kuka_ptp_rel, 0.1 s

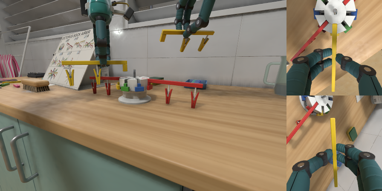R joints 108 66 -57 116 72 -84 56, 562 -109 1081, 62 16 -77, 72 28 64, 3, tips 0 -10 145, 12 10 147, -12 10 147. L joints 114 50 -68 83 97 -100 76, 551 106 1006, 2 2 -100, -96 -28 -2, 3, tips 0 10 145, 12 -11 146, -12 -10 146. Torso joints 419. Base. Head 0 14. Camera 194 0 1000, 97 0 -25, 0 -100 0

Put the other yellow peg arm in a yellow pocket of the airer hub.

R: PTP_REL {A1 0.03, A2 -0.05, A3 -0.01, A4 0.00, A5 -0.01, A6 -0.04, A7 0.03}
R: GRIP(0.0)
L: PTP_REL {A1 -0.61, A2 0.01, A3 -0.12, A4 0.26, A5 -0.42, A6 0.51, A7 0.01}
L: GRIP(0.0)
